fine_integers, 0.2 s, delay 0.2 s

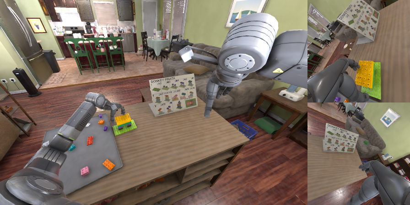R 437 7 427, 0 0 -100, 100 0 0, 96, tips 15 -12 123, 21 106 124, 4 106 125, -13 107 122, -28 104 102. L 476 495 131, -3 1 -100, -100 3 3, 80, tips 15 0 124, 23 -95 126, 6 -94 125, -10 -40 66, -21 -39 59. Base. Camera 72 40 661, 73 35 -59, 43 -90 0
43720,707,42690,-22222,-22197,51,9600,1494,-1203,12306,2111,10564,12424,394,10632,12533,-1255,10667,12163,-2815,10435,10223,47592,49486,13130,21729,-22504,-421,7969,1487,22,12432,2329,-9473,12569,627,-9420,12530,-968,-4014,6572,-2085,-3940,5931,0,0,0

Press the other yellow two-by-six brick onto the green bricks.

43713,716,42688,-22229,-22207,52,9600,1492,-1200,12307,2112,10562,12425,393,10631,12533,-1256,10666,12164,-2816,10434,10224,48365,49222,13038,24976,-18856,-457,7977,1501,49,12428,2332,-9452,12572,631,-9441,12530,-976,-4056,6630,-2062,-3949,5938,2,0,4
